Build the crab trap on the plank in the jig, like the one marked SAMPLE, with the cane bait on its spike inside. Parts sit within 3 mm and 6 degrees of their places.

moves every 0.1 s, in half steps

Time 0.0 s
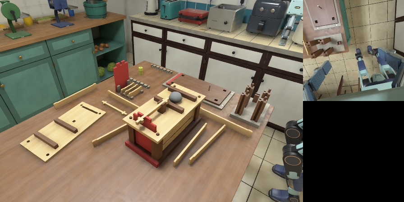C536 R655570475500600500554500584138e734467454

hold
R497506491
R490516479500502500460
R479530462500502500460
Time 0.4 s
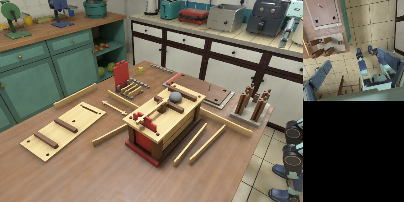C536 R653573472500600500555500584132e733468454

R472542446500502500460
R466552433500504500460
R464558426500506500460
R461560423500506500460
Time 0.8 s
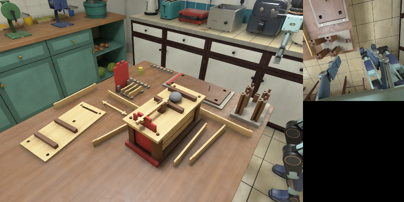C536 R645584457501600500558499582077e723471451

R460560422499506501461
R463560425499506501500
R466560427500506503500
R468556436
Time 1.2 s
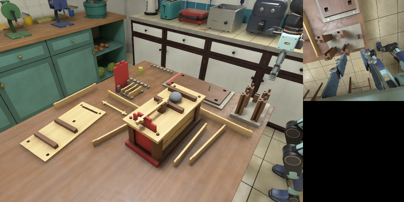C536 R637598440500600501561499579046e710477445

R474546450499502501500
R483536469
R490528481499502501500
R496518490
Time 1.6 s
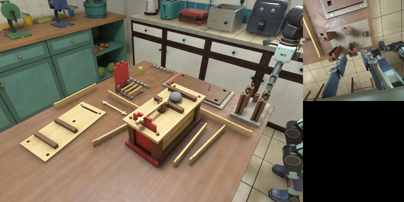C536 R634605434500600500562500578046e703481441

R499508496
hold
hold
R500502500
R501516501
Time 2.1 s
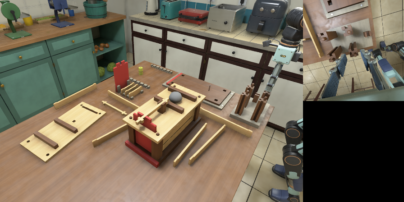C536 R634606434500600500562500578046e702482441

R501532501500502500500
R500544500
R500548500
R500540500
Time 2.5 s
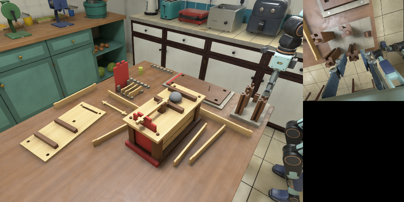C536 R634614434500600500563500578046e698485440

R500528500
R500514500
R500504500
hold
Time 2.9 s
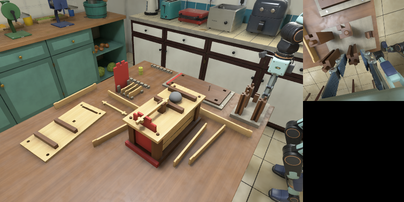C536 R634619434500600500563500578046e696487440

R500500500500500500460
R500500500500500500460
R500500500500500500460
R500500500500500500467
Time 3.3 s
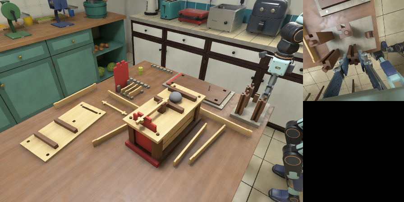C536 R634619434500600500563500578030e696487440

hold
hold
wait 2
R500484500
R500468500
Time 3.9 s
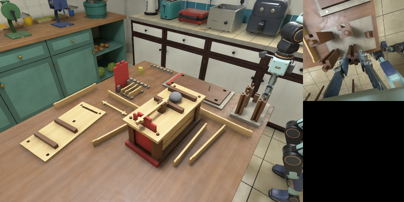C536 R634618434500600500563500578029e697486440

R500454500
R500446500
R499428499
R500414500500500500500
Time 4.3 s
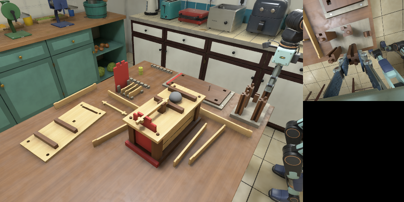C536 R634605434499600500563501578029e703481441

R500404500
R497400503
R487406518
R474418539
